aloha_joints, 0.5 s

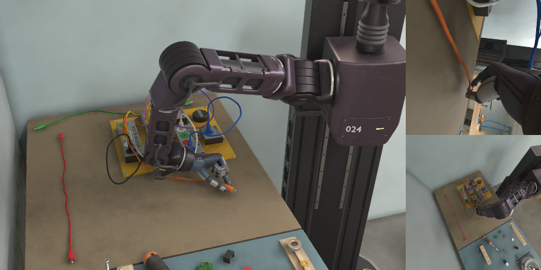R joints 134 54 122 111 18 72 -80, 133 -335 21, 44 65 -61, -80 59 5, 2, tips 12 29 105, 14 49 106, 5 38 52, -8 36 47, -18 35 42. Torso joints 574. Base. Camera 1135 -398 829, -84 1 -55, 1 100 -1
[2.340, 0.942, 2.132, 1.934, 0.323, 1.248, -1.398, 0.02, 0.012, 0.029, 0.105, 0.014, 0.049, 0.106, 0.005, 0.038, 0.052, -0.008, 0.036, 0.047, -0.018, 0.035, 0.042, 0.574, 0.000, 0.000, 0.000]

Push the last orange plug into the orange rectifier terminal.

[2.433, 0.784, 1.980, 2.017, 0.322, 1.346, -1.442, 0.00, 0.013, 0.041, 0.101, 0.015, 0.037, 0.101, 0.005, 0.038, 0.052, -0.008, 0.036, 0.047, -0.018, 0.034, 0.043, 0.574, 0.000, 0.000, 0.000]
